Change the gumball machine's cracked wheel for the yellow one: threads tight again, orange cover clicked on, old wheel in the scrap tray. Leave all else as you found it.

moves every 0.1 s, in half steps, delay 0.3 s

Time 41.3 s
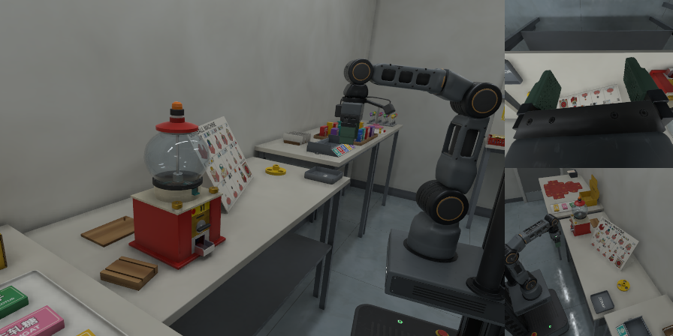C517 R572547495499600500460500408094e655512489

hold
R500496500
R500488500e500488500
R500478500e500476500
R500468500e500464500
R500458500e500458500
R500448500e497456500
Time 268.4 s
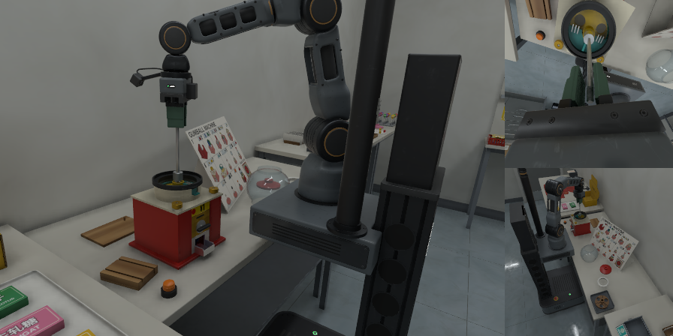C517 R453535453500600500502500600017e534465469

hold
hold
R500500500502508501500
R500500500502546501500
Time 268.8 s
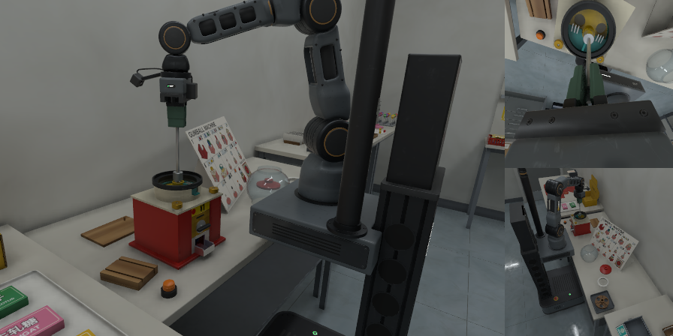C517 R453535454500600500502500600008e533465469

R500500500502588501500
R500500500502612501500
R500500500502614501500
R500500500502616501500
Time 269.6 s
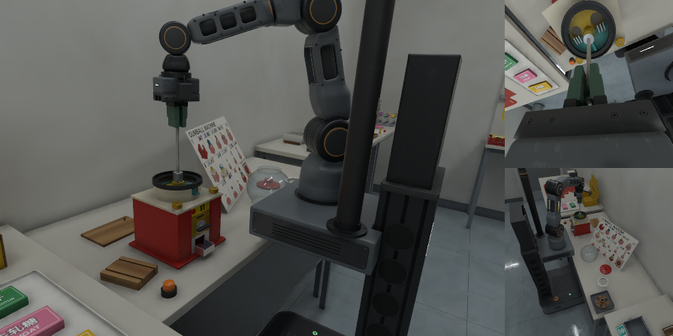C517 R453535454500600499583501556008e534465469

R500500500503614500500
R500498500501614498500
R500498500501616498500
R500498500501616498500
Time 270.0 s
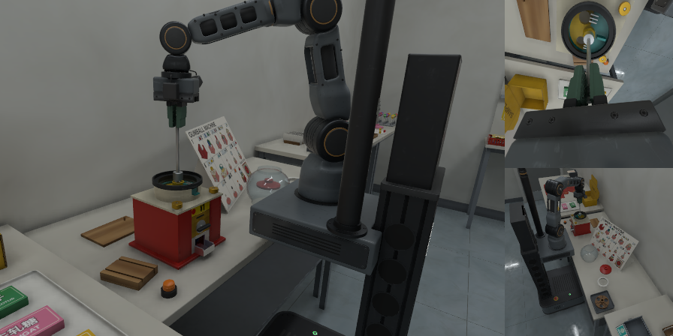C517 R453535454499600500597500476008e534465469

R500498500501616498500
R498498499500616500500
R498498499500614500500
R500498500500614500500
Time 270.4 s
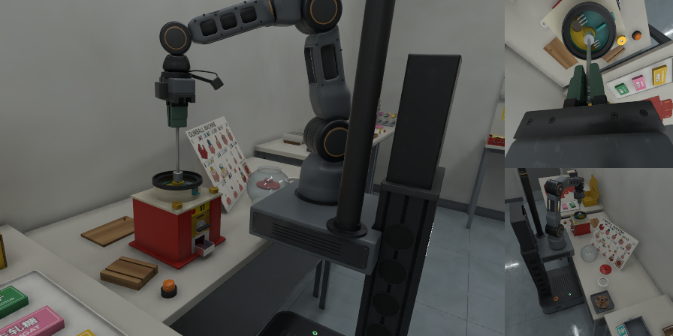C517 R453535454500600500547500412008e534465469

R500498500502614501500
R500498500503616500500
R500498500501614498500
R500498500502614501500
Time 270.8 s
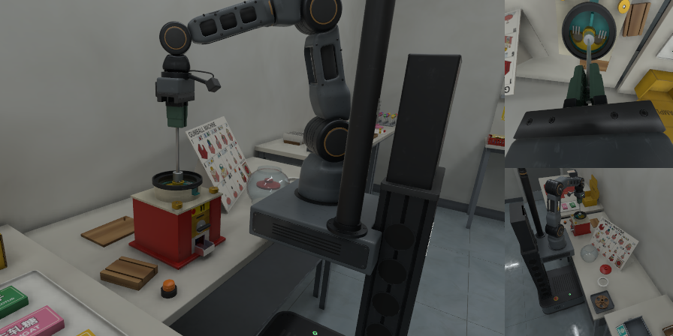C517 R453535454500600500466500406008e534465469

R500498500503614500500
R500498500501614498500
R500498500501616498500
R500498500501616498500
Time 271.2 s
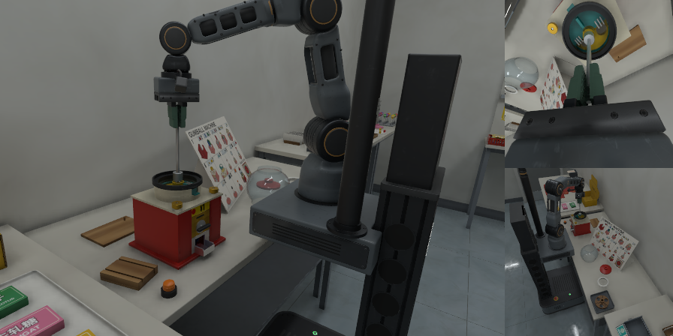C517 R453535454500600500407499462008e534465469

R500498500503614500500
R500498500503614500500
R500498500500608500500
R500498500500568500500
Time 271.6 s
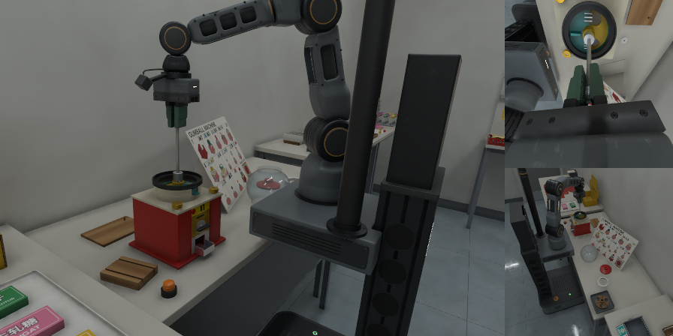C517 R453535454500600500410500544008e534465469

R500498500500526500500
R500498500500504500500
hold
R500498500500500500510
